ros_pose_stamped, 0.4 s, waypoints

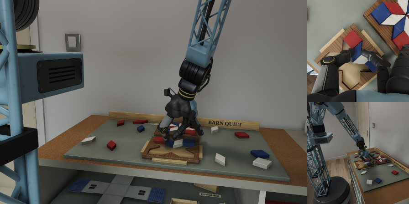R 576 -235 57, 23 31 -92, 79 -61 0, 17, tips 0 -21 176, 30 123 159, 0 19 178, -30 124 158. Camera -352 -446 391, 93 29 -21, 30 -95 2
pose: {position: {x: 0.5762, y: -0.2355, z: 0.0570}, orientation: {x: -0.880, y: -0.432, z: -0.176, w: 0.089}}
gripper: {position: 0.0172}
thumb: {thumb_x: 0.0000, thumb_y: -0.0212, thumb_z: 0.1759}
index: {index_x: 0.0303, index_y: 0.1229, index_z: 0.1587}
middle: {middle_x: 0.0000, middle_y: 0.0194, middle_z: 0.1781}
ring: {ring_x: -0.0303, ring_y: 0.1239, ring_z: 0.1578}

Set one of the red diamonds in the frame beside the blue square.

pose: {position: {x: 0.6080, y: -0.1871, z: 0.0905}, orientation: {x: -0.898, y: -0.392, z: -0.180, w: 0.081}}
gripper: {position: 0.0174}
thumb: {thumb_x: 0.0000, thumb_y: -0.0211, thumb_z: 0.1759}
index: {index_x: 0.0303, index_y: 0.1250, index_z: 0.1566}
middle: {middle_x: 0.0000, middle_y: 0.0190, middle_z: 0.1780}
ring: {ring_x: -0.0303, ring_y: 0.1252, ring_z: 0.1573}
